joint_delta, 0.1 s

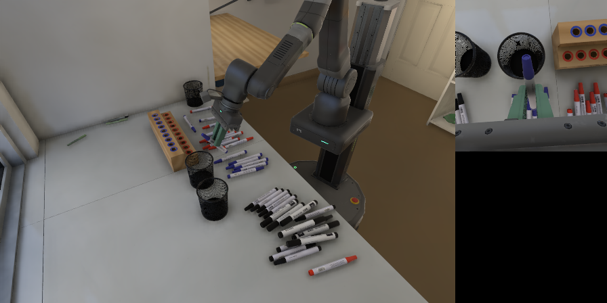R joints -1 34 84 -15 41 28, 643 -95 959, 37 -16 -91, -31 -95 4, 12. Torso joints 397. Base. Camera 1084 435 1503, -51 -56 -65, -71 70 -4

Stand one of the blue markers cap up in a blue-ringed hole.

R529487547440375516488 B500500500
